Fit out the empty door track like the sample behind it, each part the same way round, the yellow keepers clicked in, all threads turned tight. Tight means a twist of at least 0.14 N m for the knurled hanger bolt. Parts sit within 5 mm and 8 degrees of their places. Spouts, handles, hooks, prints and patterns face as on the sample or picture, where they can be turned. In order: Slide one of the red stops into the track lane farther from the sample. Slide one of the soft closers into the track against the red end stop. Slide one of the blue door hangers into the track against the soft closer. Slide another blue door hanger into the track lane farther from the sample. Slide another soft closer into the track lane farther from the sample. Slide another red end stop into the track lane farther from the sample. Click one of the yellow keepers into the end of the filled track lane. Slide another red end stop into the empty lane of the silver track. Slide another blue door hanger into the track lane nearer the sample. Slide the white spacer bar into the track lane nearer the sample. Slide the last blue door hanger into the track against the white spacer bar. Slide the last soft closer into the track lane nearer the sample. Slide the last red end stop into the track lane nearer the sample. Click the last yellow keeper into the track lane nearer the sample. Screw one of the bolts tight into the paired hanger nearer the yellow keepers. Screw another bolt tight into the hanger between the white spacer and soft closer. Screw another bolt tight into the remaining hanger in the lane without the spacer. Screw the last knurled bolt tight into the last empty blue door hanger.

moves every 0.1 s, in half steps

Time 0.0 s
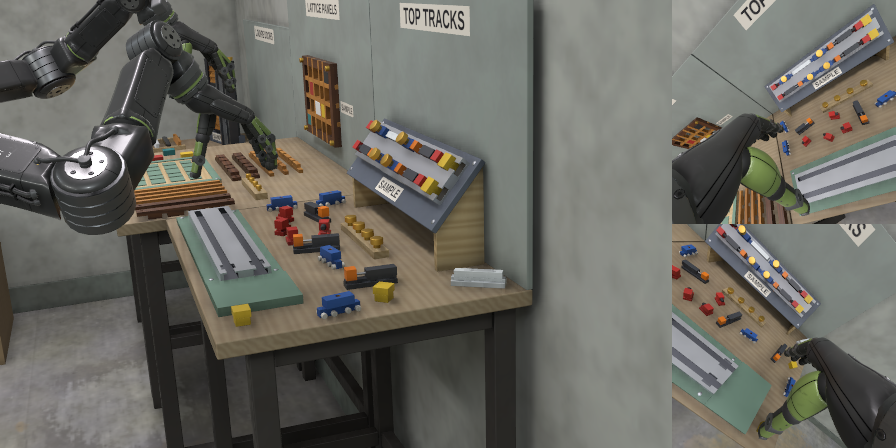C517 R455574589500600500591500541096t515488623i521606624m504606625r487607622l472604602e421563512 L431555680499600500409499459096t515512623i521394624m504394625r487393622l472396602e348543700

R498498498 L498498498
hold
Li501500500r500511501l500502501
Li502500500m501500500r500542494l502524507
Li502500500m502500500r502563467l506554496
Lr503550448l507560468
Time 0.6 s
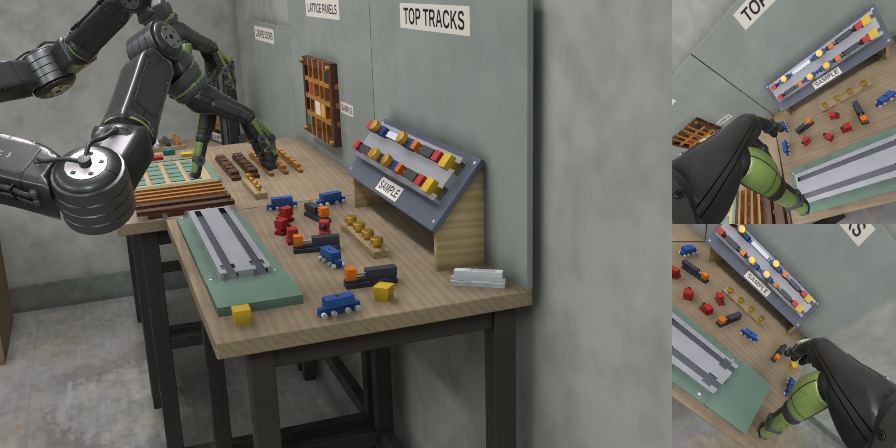C517 R455574589500600500591500541096t515488623i521606624m504606625r487607622l472604602e421563512 L431555680499600500409499459096t515512623i523395624m505394625r488450602l476439605e348543699

Ll505538455
Ll501511465
Ll500500486
Lr500500498l500498495
R499498494500498500500 Lr500499496l501499497
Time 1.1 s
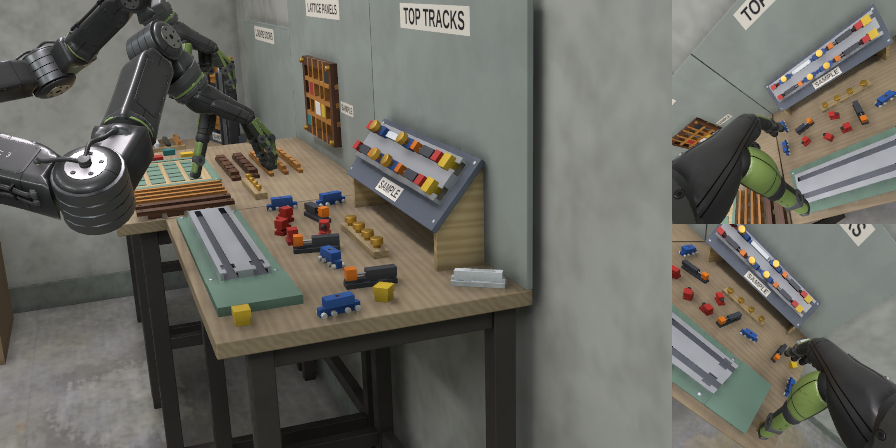C517 R455574589500600500591500541096t515488623i521606624m504606625r487607622l472604602e421563512 L431555680499600500409499459096t515512623i523394624m506394625r490460570l479461561e348543699

R502498486500494500500 Lr500499496
R508498462500488500500 Lr500500498
R514498433500482500500 Lr500500499
R519500416500478500500
R522502407500476500500
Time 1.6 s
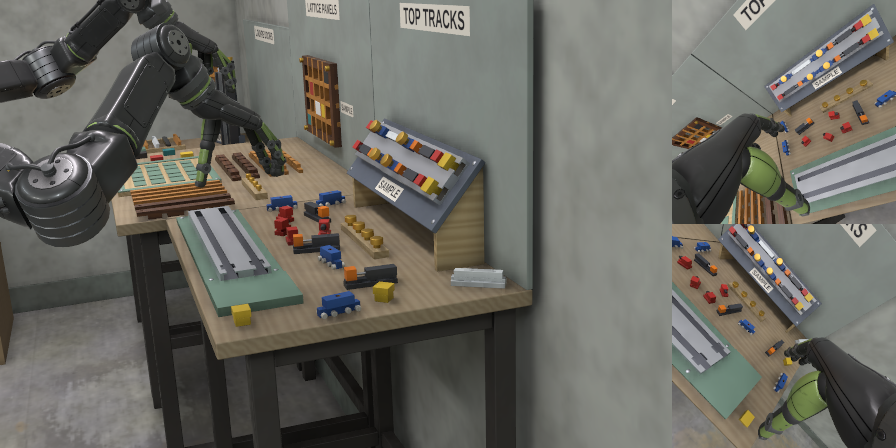C517 R459574573500600500584500555096t515488623i521606624m504606625r487607622l472604602e416562499 L431555680499600500409499459096t515512623i523394624m506394625r490460566l479461560e348543700

R521512414502478500500
R517524428502480500500
R510526452500484500500
R504516477
R501506494500498500500
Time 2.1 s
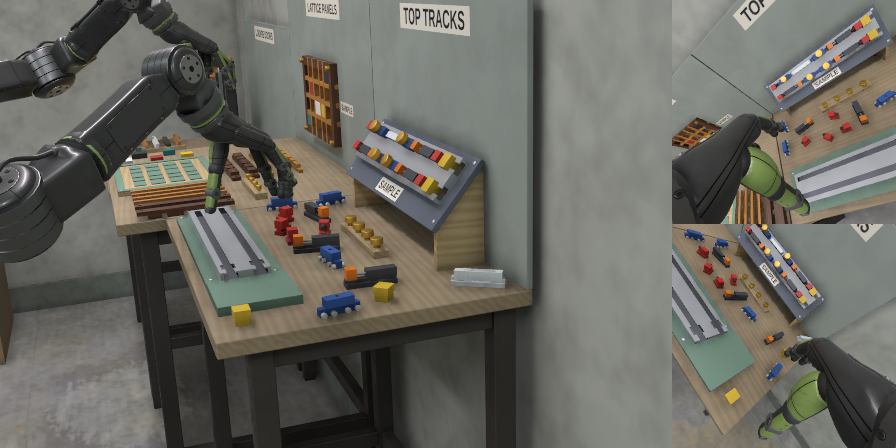C517 R463579559500600501575499566096t515488623i521606624m504606625r487607622l472604602e406561484 L431555679499600500409499459096t515512623i523394624m506394625r490460566l479461560e348543699

L496498503
hold
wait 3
R496496503
R494496503
R494496501
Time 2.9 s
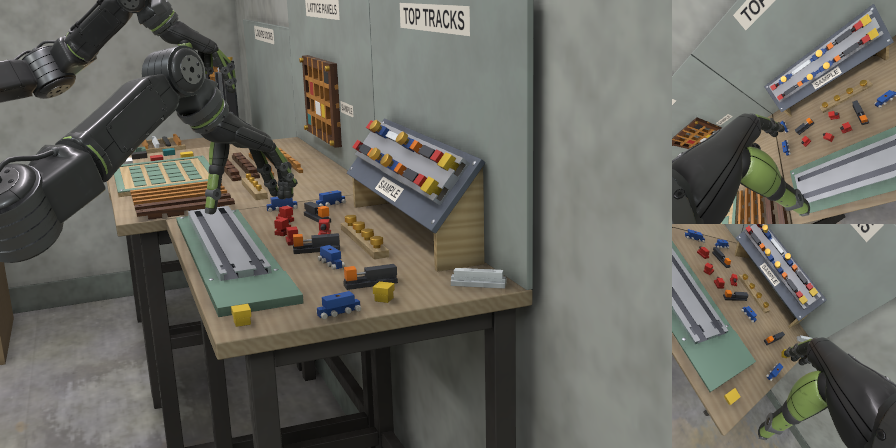C517 R463579559500600501575499566096t515488623i521606624m504606625r487607622l472604602e406561484 L431555679499600500409499459096t515512623i523394624m506394625r490460566l479461560e348543699

hold
hold
hold
B501501497
B503504488
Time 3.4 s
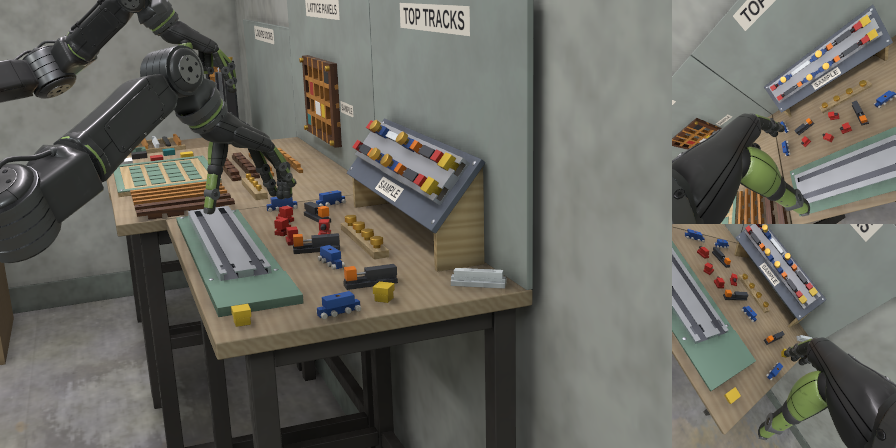C517 R463579559500600501575499566096t515488623i521606624m504606625r487607622l472604602e406561484 L431555679499600500409499460096t515512623i523394624m506394625r490460566l479461560e349543700

B507508477
B511511465
B514514455
B516517446
B519520439
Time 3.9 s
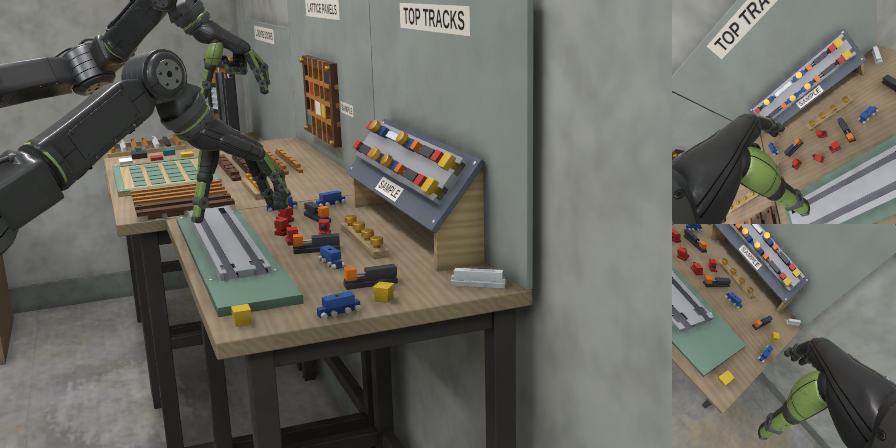C517 R461579544500600501585499552096t515488623i521606624m504606625r487607622l472604602e395561480 L450555668499600500403499476096t515512623i523394624m506394625r490460566l479461560e369543702

R496496501 B521522432
B523523427
B523523425
B524523424
B524523425
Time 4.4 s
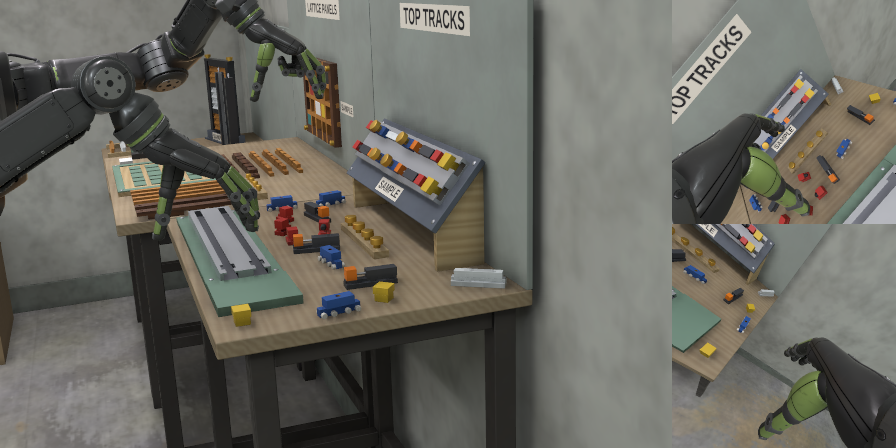C517 R452579521500600501597499526096t515488623i521606624m504606625r487607622l472604602e371561478 L477555643499600500400499504096t515512623i523394624m506394625r490460566l479461560e408543698

B522522427
B521521431
B519520438
B517518445
B514514454
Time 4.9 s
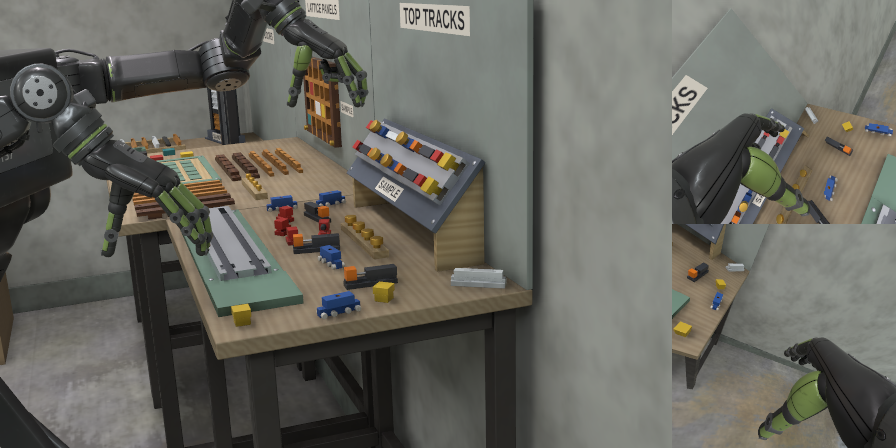C517 R440579504501600501600499502096t515488623i521606624m504606625r487607622l472604602e350561482 L494555617499600501404499528096t515512623i523394624m506394625r490460566l479461560e441543686

B511511464
B507508475
B504505486
hold
hold
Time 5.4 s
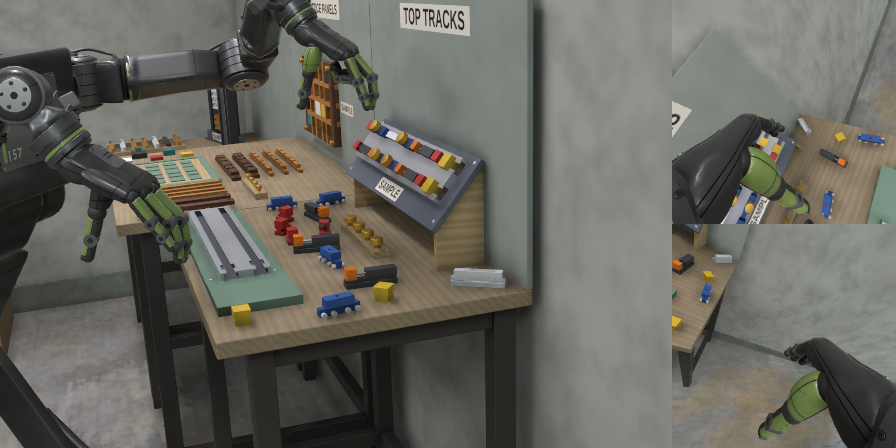C517 R436579500501600501600499495096t515488623i521606624m504606625r487607622l472604602e343561485 L497555609499600501406499534096t515512623i523394624m506394625r490460566l479461560e452543680

hold
hold
hold
hold
hold
hold
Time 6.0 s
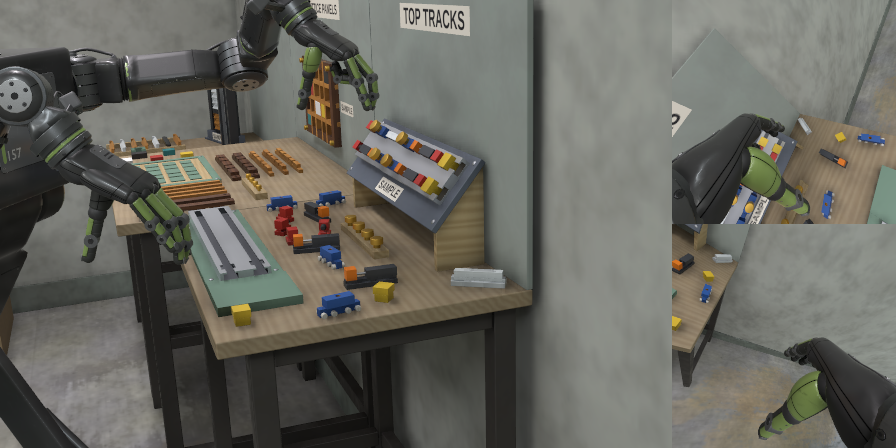C517 R436579500501600501600499495096t515488623i521606624m504606625r487607622l472604602e344561485 L497555609499600501406499534096t515512623i523394624m506394625r490460566l479461560e451543680

L497506509t500496501i500506501m500505500
L497516519500496500500t500488501i500515501m500512500
L492536540500494500500i501514501m500512500
L489556560500492498500t500487500i501511500m500512500
L488568575498492498500t500488500i500511500m500512500
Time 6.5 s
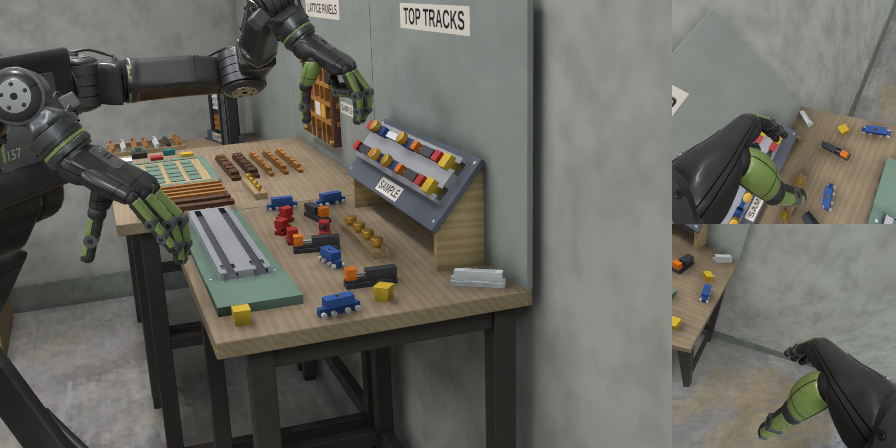C517 R436579499501600501600499495096t515488623i521606624m504606625r487607622l472604602e344561485 L496564616500600501405499530075t515499624i524410626m506407625r490460566l479461560e449548689

L487570581498492500500t500487500i500511500m500512500
L487570581500492500500t500487500i500511500m500512500
L487572581500492500500t500489500i500512500m500512500
L485572581500490500500t500490500i500506500m500511500
L485572581500490500500t500498500i500505500m500505500e445510574
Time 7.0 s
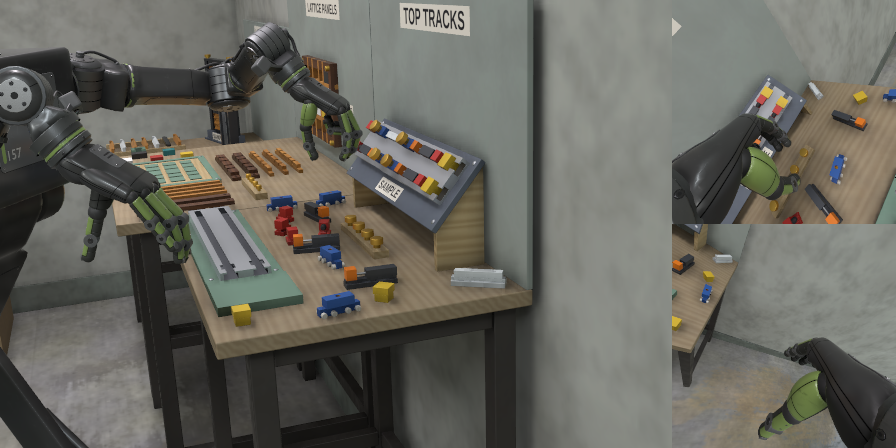C517 R436579500501600501600499495096t515488623i521606624m504606625r487607622l472604602e344561485 L492584638500600500403500522038t515481624i524428626m506427625r490460566l479461560e437558711

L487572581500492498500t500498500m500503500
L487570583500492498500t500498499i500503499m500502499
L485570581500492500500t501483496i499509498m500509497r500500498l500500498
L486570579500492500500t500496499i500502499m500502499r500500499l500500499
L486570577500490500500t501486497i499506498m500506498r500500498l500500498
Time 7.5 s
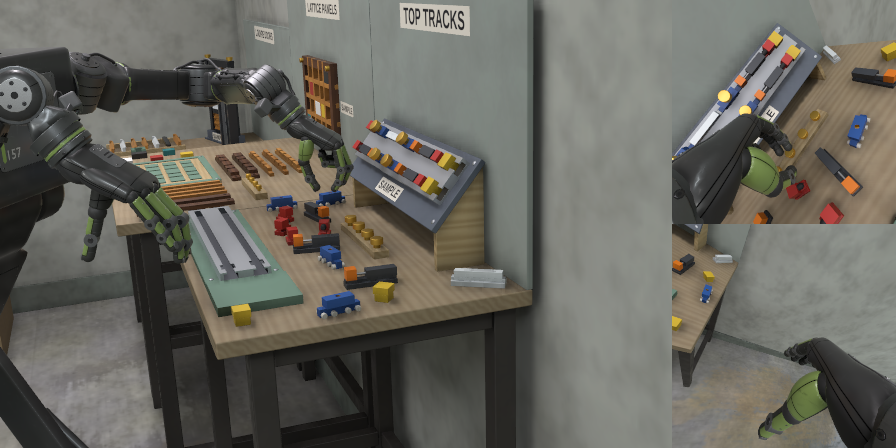C517 R436579500501600501600499495096t515488623i521606624m504606625r487607622l472604602e344561485 L488604661501600500401501514020t516470622i523435624m506434623r490460565l479461559e420557728

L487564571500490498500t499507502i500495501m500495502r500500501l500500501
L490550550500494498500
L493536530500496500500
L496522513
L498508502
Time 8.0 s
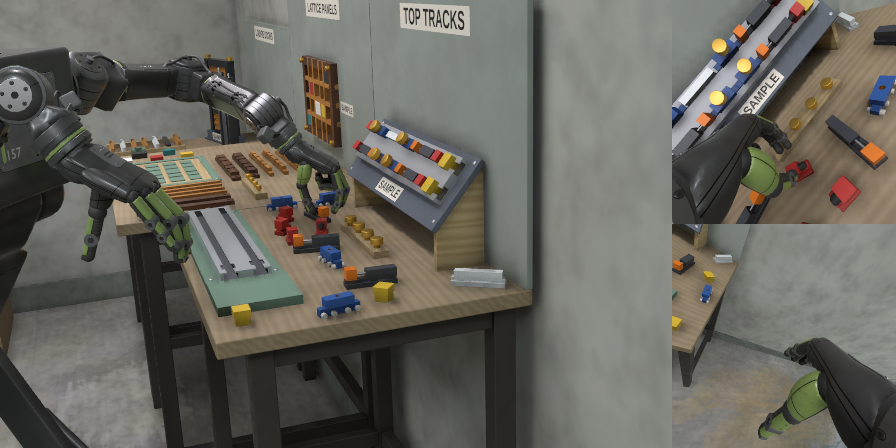C517 R436579500501600501600499495096t515488623i521606624m504606625r487607622l472604602e344561485 L486617673501600499400501509031t515476624i523430625m506430625r490460566l479461559e413555734

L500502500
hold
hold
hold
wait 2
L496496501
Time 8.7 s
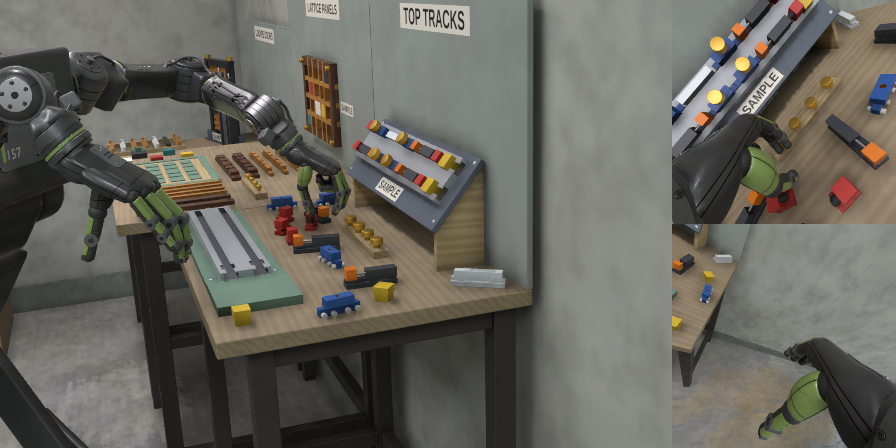C517 R436579500501600501600499495096t515488623i521606624m504606625r487607622l472604602e344561485 L486617673501600500400501509031t515476624i523430625m506430625r490460566l479461560e413555734

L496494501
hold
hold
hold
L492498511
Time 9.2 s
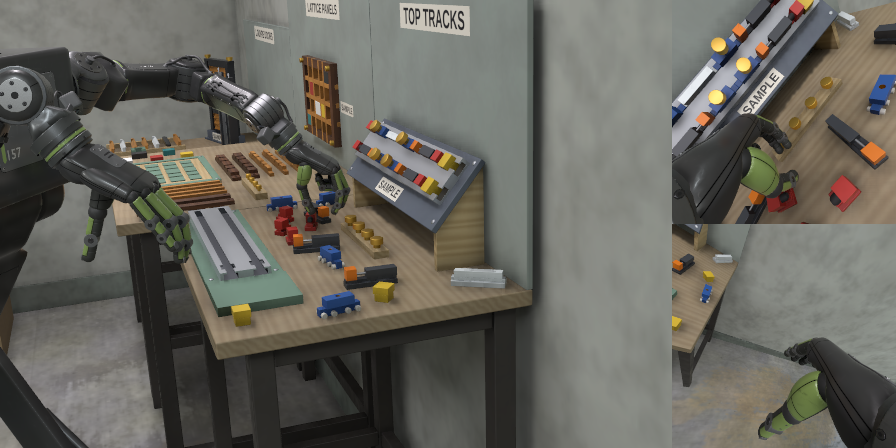C517 R436579500501600501600499495096t515488623i521606624m504606625r487607622l472604602e344561485 L486617673501600500400501509031t515476624i523430625m506430625r490460566l479461560e413555734

L484498527
L474498553
L467498570
L469498560
L479498536
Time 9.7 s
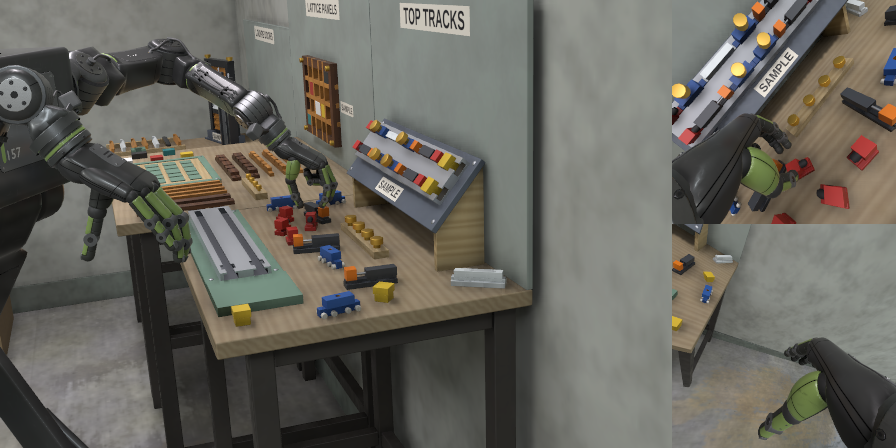C517 R436579500501600501600499495096t515488623i521606624m504606625r487607622l472604602e344561485 L479617687502600499400502509031t515476624i523430625m506430625r490460566l479461560e402545739

L492498515
L499498504
hold
L498498500500498498500
hold
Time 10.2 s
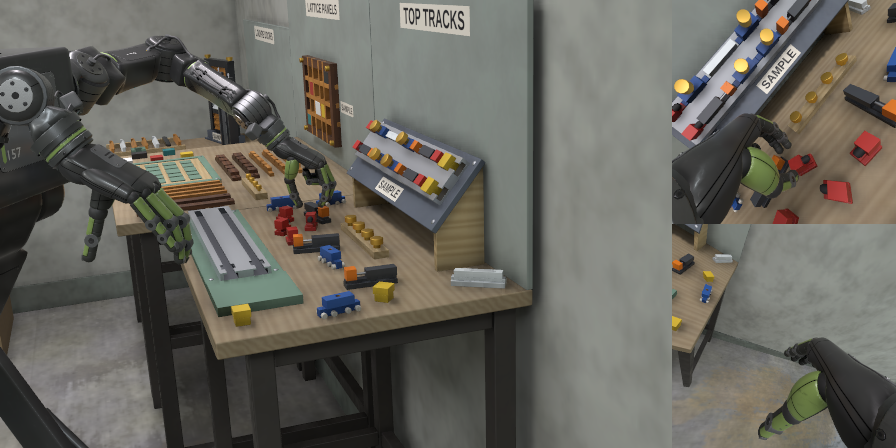C517 R437579500501600501600499495096t515488623i521606624m504606625r487607622l472604602e344561485 L479617688502600499400502508031t515476624i523430625m506430625r490460566l479461560e401543740

hold
L498518500
L498536500
L498532498
L498518498
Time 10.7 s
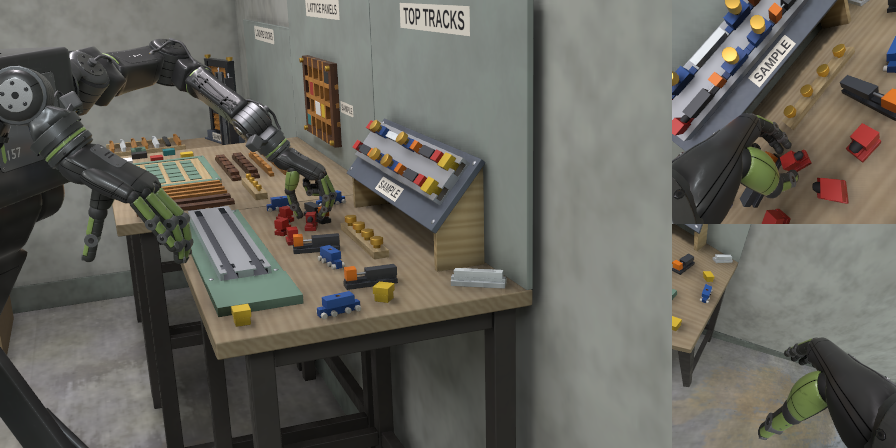C517 R436579500501600501600499495096t515488623i521606624m504606625r487607622l472604602e344561485 L479623688502600499400502508031t515476624i523430625m506430625r490460566l479461560e402545739

L498506500
hold
hold
Lt500495500i500504500m500505500
hold
Lt500495500i500504500m500505500
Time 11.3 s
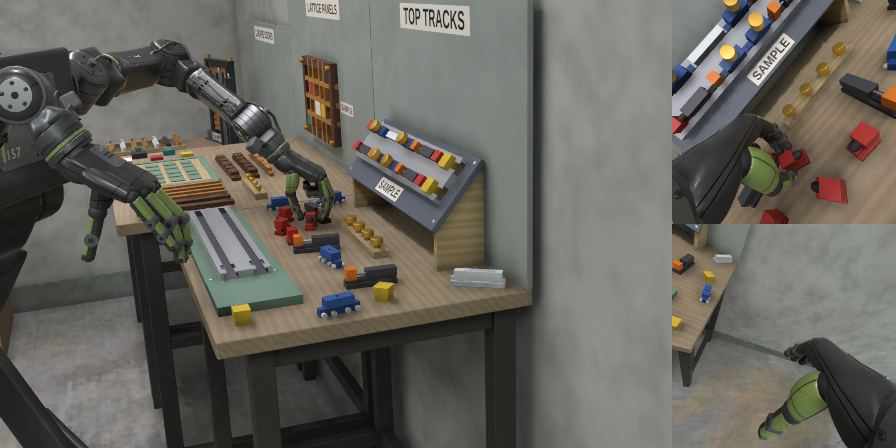C517 R436579500501600501600499495096t515488623i521606624m504606625r487607622l472604602e344561485 L479624688502600499400502508025t515473624i523433625m506433625r490460566l479461560e403545739

Lt500496500i500504500m500505500
Lt500496500i500504500m500505500
Li500505500m501505500
Lt500501500i500505500m501500500
Lt501495499i500501500m500503499
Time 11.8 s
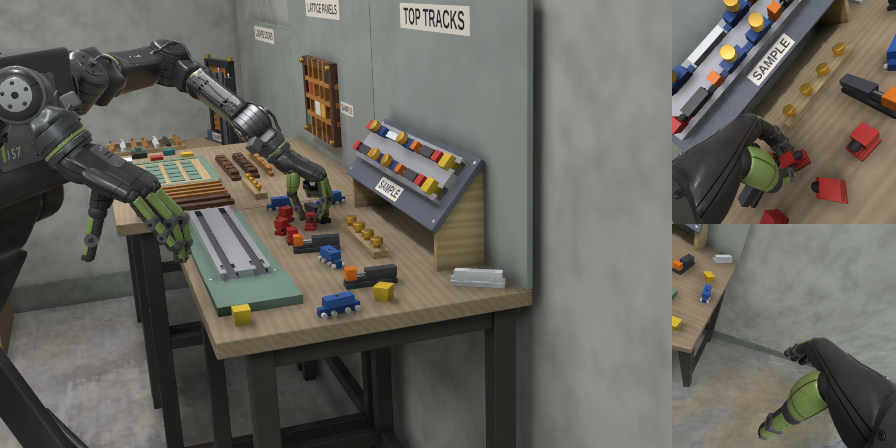C517 R436579500501600501600499495096t515488623i521606624m504606625r487607622l472604602e344561485 L479624688502600499400502508017t515470625i523438626m506438626r490460566l479461560e403545739

Lt501486496i499504498m499506497r500500498l500500498
Lt502478493i499507497m499510496r500500497
L498494500t502479492i499509496m499510495l501500497
L498480498t502479493i499510497m500511495r500500497
L494460489500498500500t502480493r500500497l501499497
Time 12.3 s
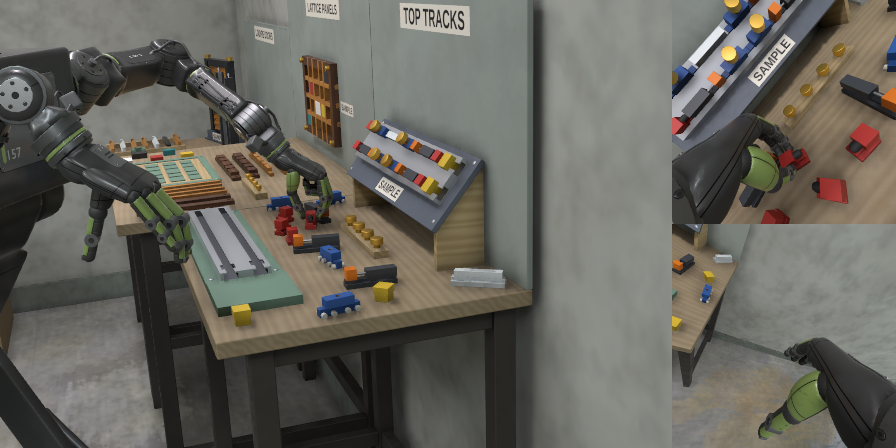C517 R436579500501600501600499495096t515488623i521606624m504606625r487607622l472604602e344561485 L479622688502600499400502508015t515468624i524438625m506439625r490460563l479461557e402545739

L486444462500496500500r500500497
L475438435500496500500r500500497l500500498
L468456412500494502500r500500497l500500498
L466480402500494502500
L465492398500494500500
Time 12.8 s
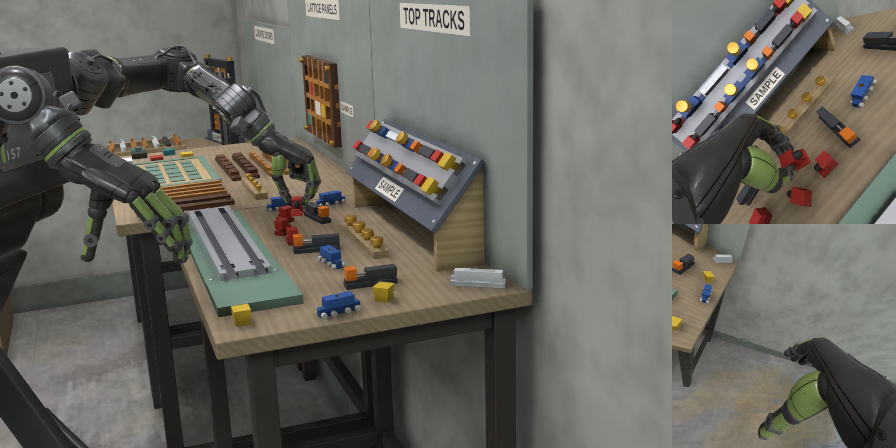C517 R436579500501600501600499495096t515488623i521606624m504606625r487607622l472604602e344561485 L473611669501600500400501503015t515468624i524438625m507439625r491460559l479460553e409551736

L465496398500494500500r499499498l500499498e573562450
L464498400500494500500e577560435
L463498399500494500500e578562421
L463500399500494500500r500498499l500499499
L464498400502496500500
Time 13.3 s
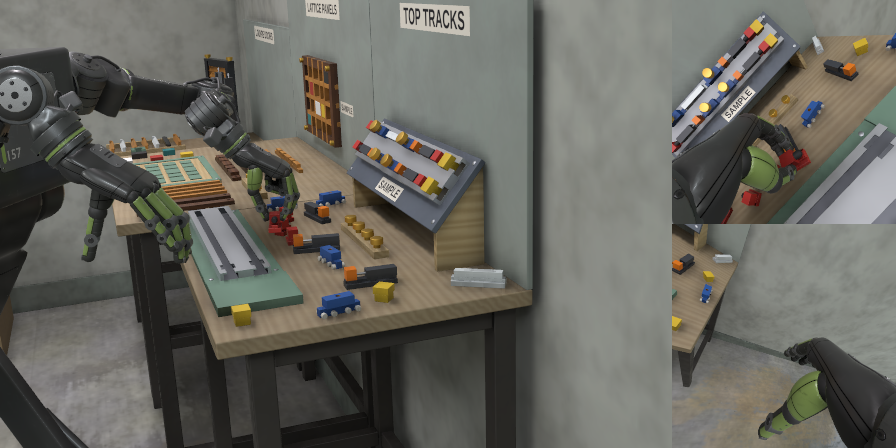C517 R436579500501600501600499495096t515488623i521606624m504606625r487607622l472604602e344561485 L463611641502600500400502497015t515468624i524438625m507439625r490459556l478459551e429568717

L464498400502494500500
L464498400500494500500
L464498400500494502500e547522379
L464500400500494500500e548492381
L466504402500496500500e540476384
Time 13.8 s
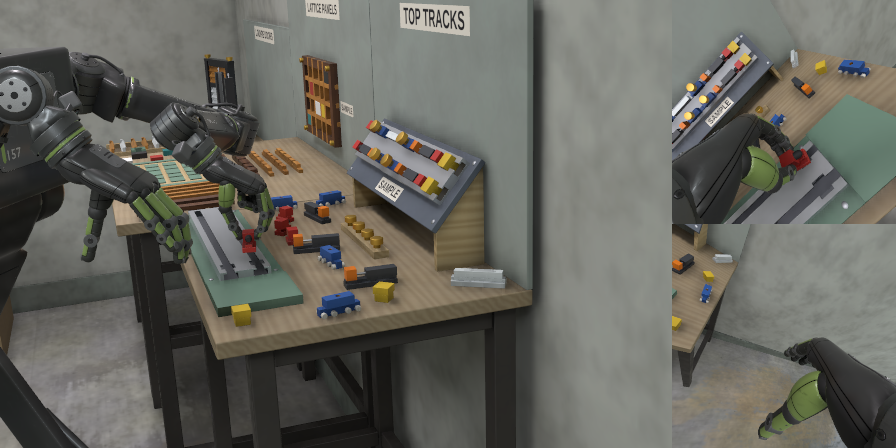C517 R436579500501600501600499495096t515488623i521606624m504606625r487607622l472604602e344561485 L454611613502600501400502492015t515468624i524438625m507439625r490458556l478458551e444576684

L468512414500496500500e530470396
L476530441498496500500e517472426
L487544470e508480464
L494536491498498500500e506486485
L498518500e503490495
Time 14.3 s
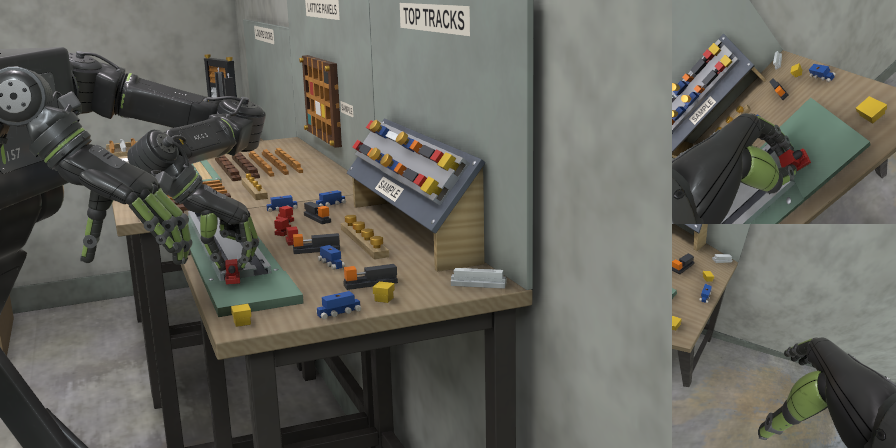C517 R436579500501600501600499495096t515488623i521606624m504606625r487607622l472604602e344561485 L449619598502600501401502488015t515468624i524438625m507439625r490458556l478458551e449570667

L498506502
hold
L498500502
hold
hold
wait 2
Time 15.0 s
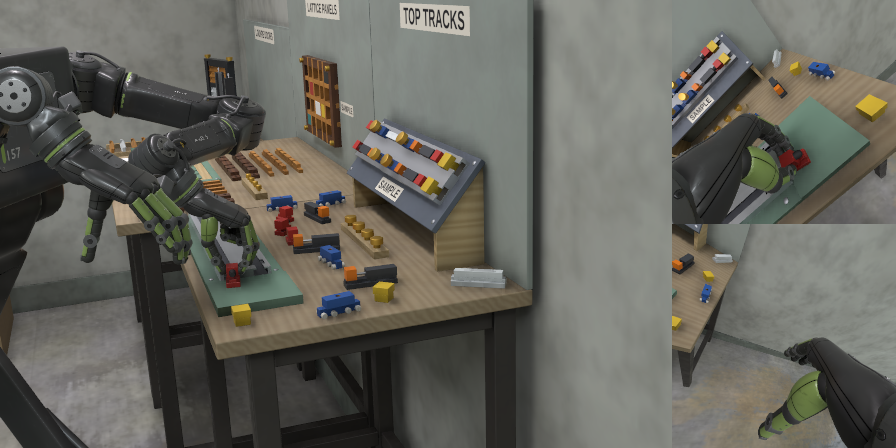C517 R436579500501600501600499495096t515488623i521606624m504606625r487607622l472604602e344561485 L449620599502600500401502488015t515468624i524439625m507439625r490458556l478458551e449570667

L501500506
hold
hold
hold
L495500509500502500500e503492506
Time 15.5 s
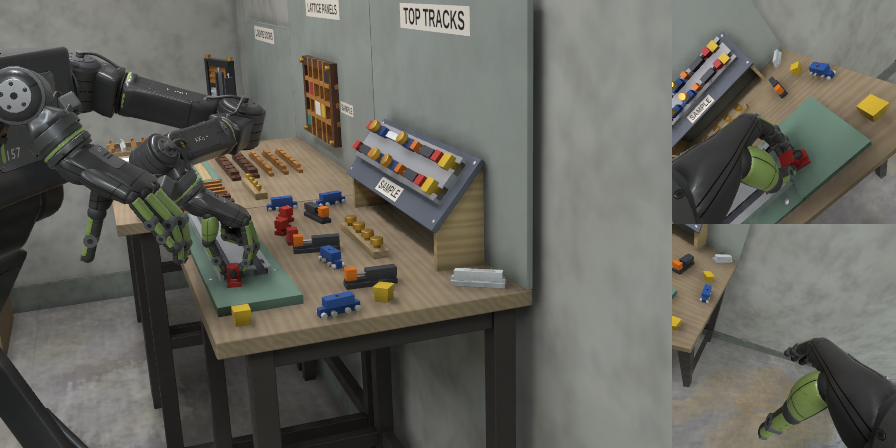C517 R436579500501600501600499495096t515488623i521606624m504606625r487607622l472604602e344561485 L449620599502600500401502489014t515468624i524439625m507439625r490458556l478458551e449570668

L492500515500504500500e506484511
L492500513500504500500e505482505
L493500505e504486497
L494500501e503488493
L494500501500498502500e503488491
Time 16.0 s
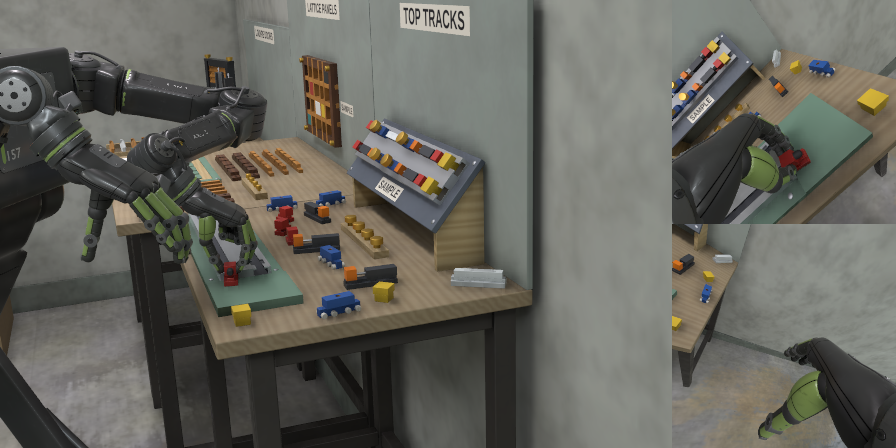C517 R436579500501600501600499495096t515488623i521606624m504606625r487607622l472604602e344561485 L448620601502600500400502490014t515468624i524438625m507439625r490458556l478458551e450566669

L495500505500492502500i498510496m499510496r500499500e502490489
L497500509500488500500e502490489
L498500511500482500500e504486485
L498500512500476500500e506480485
L495498521500482500500e505476495
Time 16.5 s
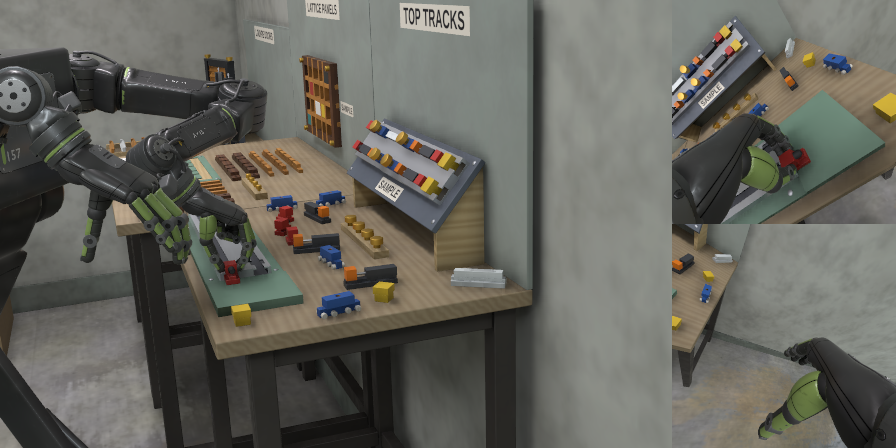C517 R436579500501600501600499495096t515488623i521606624m504606625r487607622l472604602e344561485 L447620603502600501403502475015t515468624i524438625m507439625r490457556l478458551e451562665

L491498532e506468511
L489500534e505468515
L491500532e505468515
L492498528e502476510
L493498521e502482510
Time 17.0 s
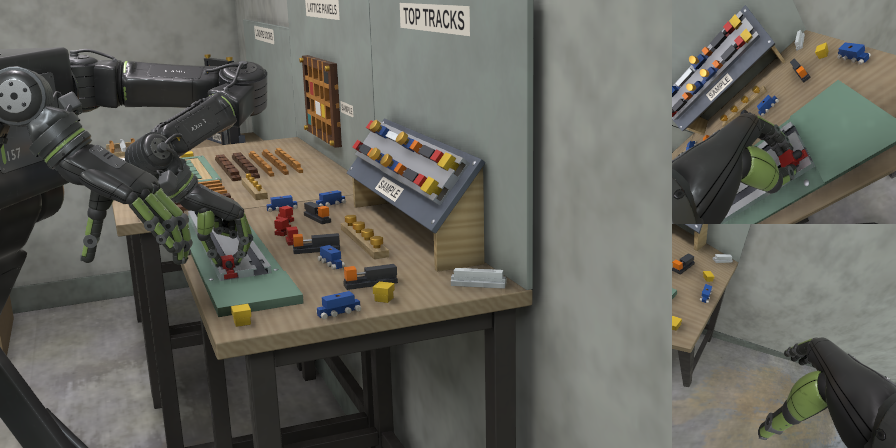C517 R436579500501600501600499495096t515488623i521606624m504606625r487607622l472604602e344561485 L445620611502600501404502474015t515468624i524438625m507439625r490457556l478458551e452553669

L496500513e500486502
L497500509t501485495i499508498m499508497e502482500
Lt500495499i500503499m500503499
Lt500501500i500499500m500499500
Lt500503500i500497500m500497500
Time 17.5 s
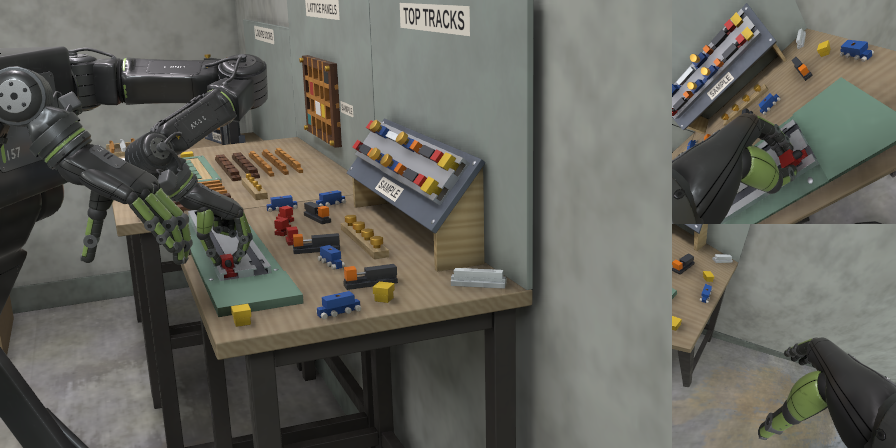C517 R436579500501600501600499495096t515488623i521606624m504606625r487607622l472604602e344561485 L445620612502600501404502474018t515470624i524437625m507437625r490457556l478458551e453550669

Lt500505500i500495500m500495500
Lt500506500i500493500m500492500r500502503l500501503
Li500496500m500495500r500502506
Lt500502500r500502506l501502506
Lr500500502l500501503
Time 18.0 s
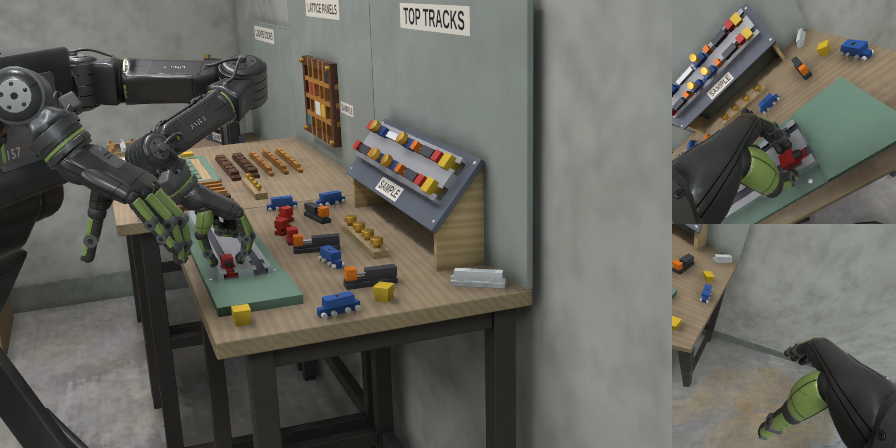C517 R436579500501600501600499495096t515488623i521606624m504606625r487607622l472604602e344561485 L445620612502600501403502474030t515476624i524431625m507430625r490459562l479460555e453550669

Lr500500502
Lr500500502l500500502
hold
Lr500500502
L500496502r500500502l500500502
L501482506
L505466515500498500500
L513462541500496500500l501500501
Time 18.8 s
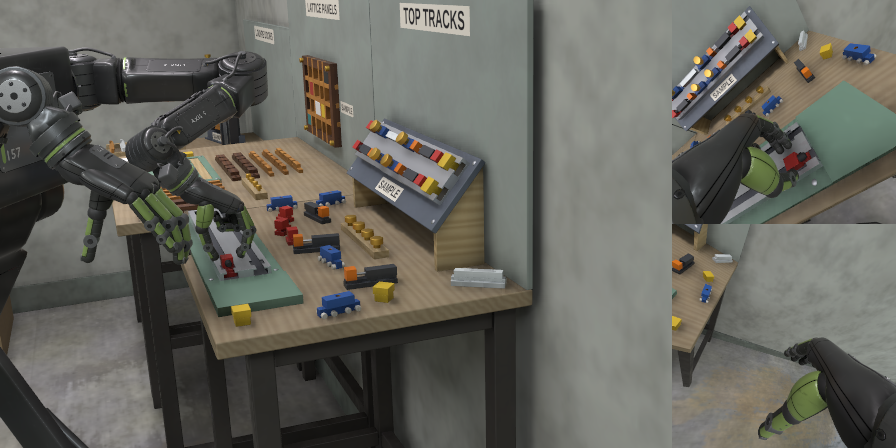C517 R436579499501600501600499495096t515488623i521606624m504606625r487607622l472604602e344561485 L446617613502600501404502473030t515476624i524431625m507430625r490459566l478460559e453548671

L523466569500494500500
L531480590500494500500e480474604
L534494598500494500500e469482610
L536498600500494500500e458490614
L536498598500494500500e447494614
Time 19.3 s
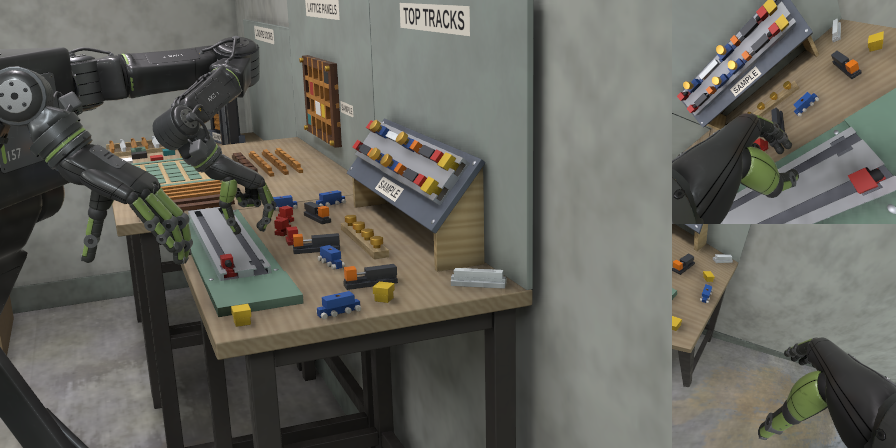C517 R436579500501600501600499495096t515488623i521606624m504606625r487607622l472604602e344561485 L454612636501600501405502468030t515476624i524431625m507430625r490459566l479461560e445543699

L536498600500494500500e436498607
L534498600500494500500e427500603
L534498600500494498500e422502592
L536498600500494498500
L536500598500494500500
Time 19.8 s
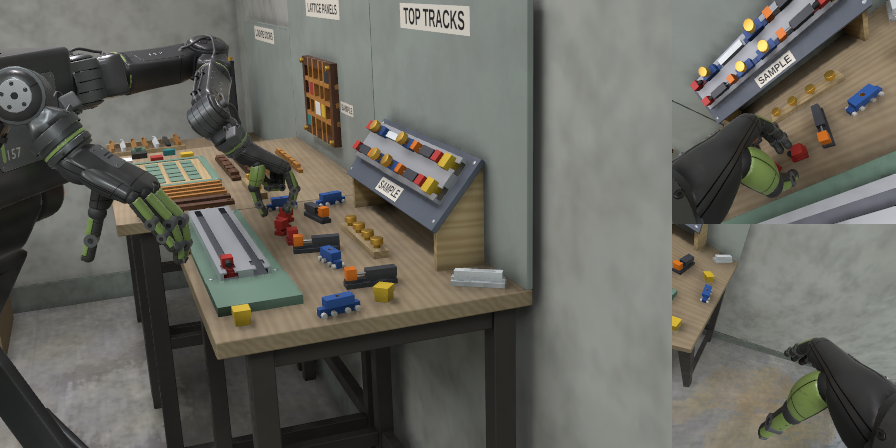C517 R436579500501600501600499495096t515488623i521606624m504606625r487607622l472604602e344561485 L464612663501600500407501463030t515476624i524431625m507430625r490459566l479461560e425544726

L536498598502494500500
L536498598502494500500
L536498598500494498500
L534498598500494498500
L534502596500494500500
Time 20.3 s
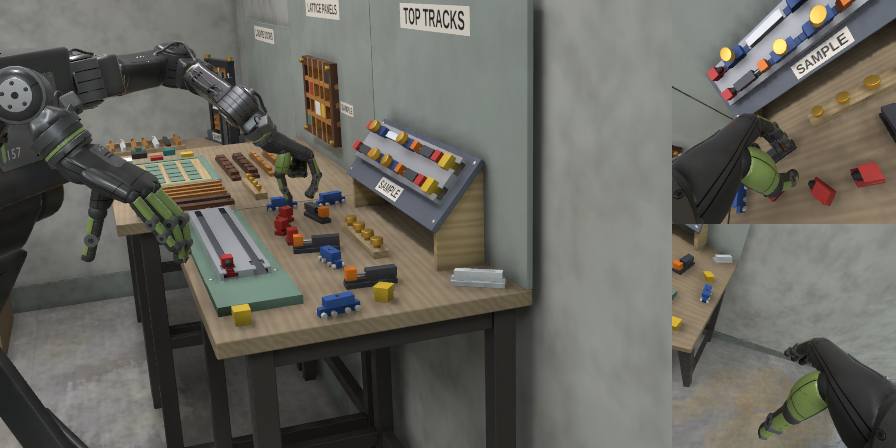C517 R436579500501600501600499495096t515488623i521606624m504606625r487607622l472604602e344561485 L473613687501600500409501458030t515476624i524431625m507430625r490459566l479461560e405547738

L532514588500494500500
L528524574500494498500
L516520546
L505512519502498500500
L499504504
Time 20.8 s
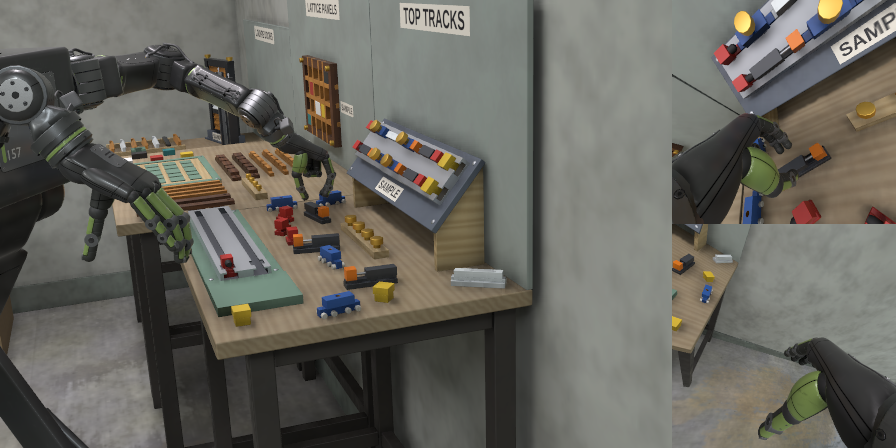C517 R436579500501600501600499495096t515488623i521606624m504606625r487607622l472604602e344561485 L481617706501600500411501454030t515476624i524431625m507430625r490459566l479461560e400548740

hold
hold
hold
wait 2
L498498498
L497498496
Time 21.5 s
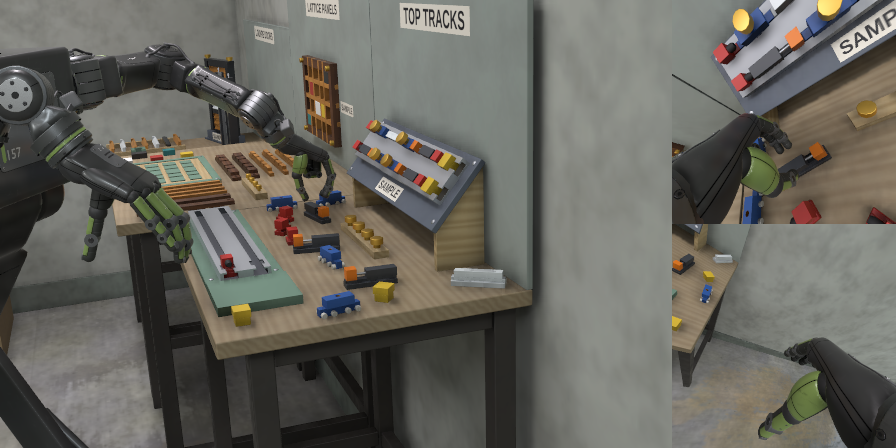C517 R436579500501600501600499495096t515488623i521606624m504606625r487607622l472604602e344561485 L481618706501600501411502454030t515476624i524431625m507430625r490459566l479461560e400548740

hold
L498496498
hold
hold
L498518498
L498536498
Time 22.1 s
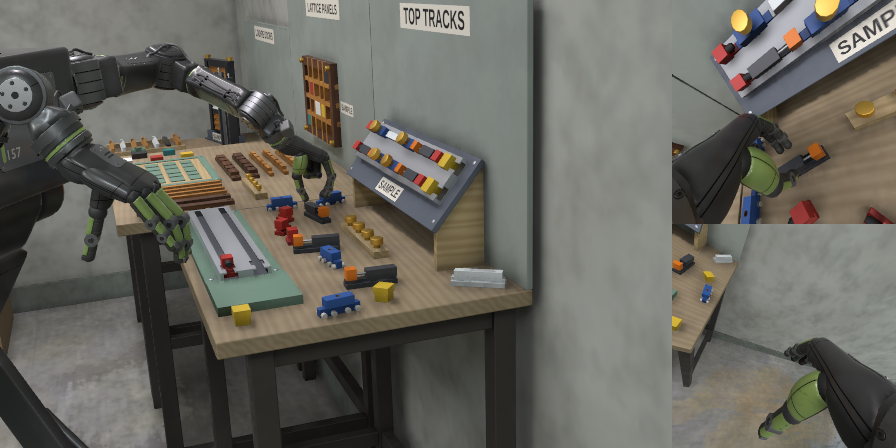C517 R436579500501600501600499495096t515488623i521606624m504606625r487607622l472604602e344561485 L481619706501600501411501454030t515476624i524431625m507430625r490459566l479461560e401548740

L498532500
L498516500
L498504500
hold
hold
L498498500t500496500i500504500m500505500
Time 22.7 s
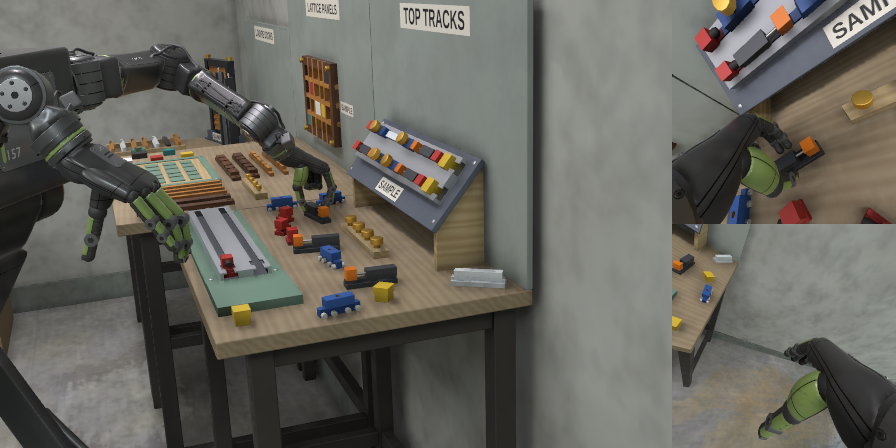C517 R436579500501600501600499495096t515488623i521606624m504606625r487607622l472604602e344561485 L481624706501600501411501454030t515476624i524431625m507430625r490459566l479461560e402548739

hold
Lt500496500i500504500m500505500
Lt500496500i500504500m500506500
Li500504500m500506500
Lt500496500i500504500m500506500
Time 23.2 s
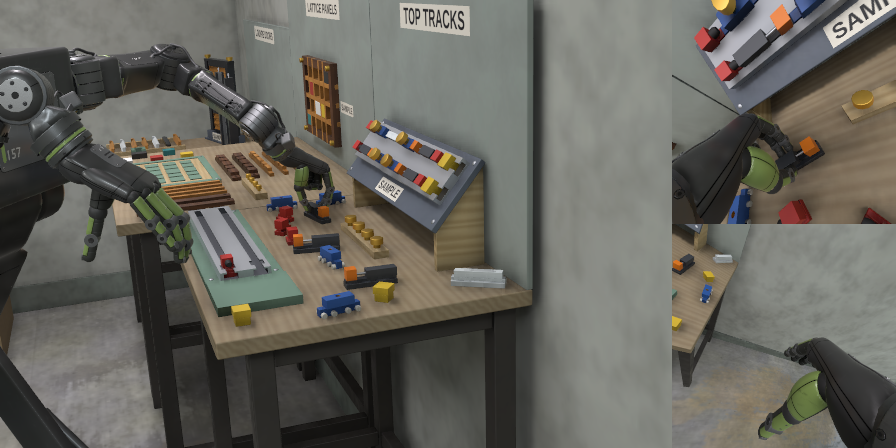C517 R436579500501600501600499495096t515488623i521606624m504606625r487607622l472604602e344561485 L481624706501600501411501454017t515470624i524437625m507439626r490459566l479461560e402548739

Lt500501500i500504500m500501499
Li500504500
Lt500496499i499501500m499503499
Lt501486497i499503499m499507498r500500498l500500498
Lt502479493i498506497m499510496r500500497
